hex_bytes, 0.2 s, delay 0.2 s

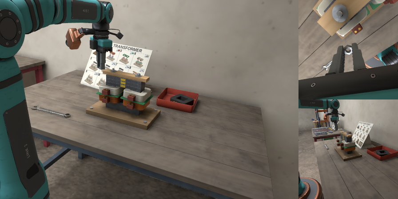R -192 279 996, -1 100 0, 65 1 -76, 17. Camera 520, 3 39 92, 100 -8 0

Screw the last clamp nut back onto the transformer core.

8C083B87380F7F7707E21
